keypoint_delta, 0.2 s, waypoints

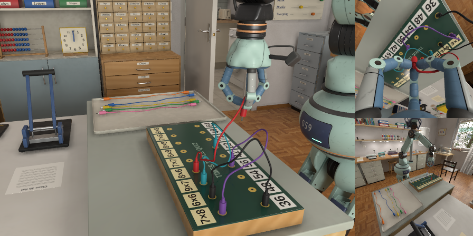R 148 220 632, -1 100 1, -87 0 -49, 8, tips 0 -13 133, 12 8 132, -8 5 132. Base. Camera 436, 0 37 93, 100 0 0

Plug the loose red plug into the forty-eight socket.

R503500454495500491506500505t500507496i492495494m507496494 B500500500
